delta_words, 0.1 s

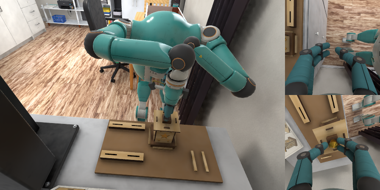R 113 418 355, 1 100 2, 30 -2 95, 22, tips 0 -20 146, 12 19 146, -12 19 147. L 131 470 594, -38 93 -2, 4 3 100, 12, tips 0 15 146, 12 -14 147, -12 -14 147. Camera 600, 3 68 74, 100 -4 0

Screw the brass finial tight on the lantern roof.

R right 1 ccw 26 open 1t500501500i500500500m500500500 L right 0 open 1t500500500i500499500m500501500
